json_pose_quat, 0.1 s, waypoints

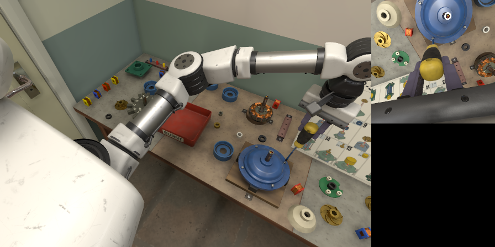R 676 -370 1039, -1 1 -100, 22 97 1, 30. Base. Camera 199 -266 1499, 54 34 -77, 53 -85 -1
{"arm": {"position": [0.676, -0.370, 1.039], "rotation": [0.004, -0.113, -0.994, -0.005], "gripper": 0.030}, "base": [0.000, 0.000, 0.000]}

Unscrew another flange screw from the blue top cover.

{"arm": {"position": [0.676, -0.372, 1.032], "rotation": [0.003, -0.111, -0.994, -0.006], "gripper": 0.020}}
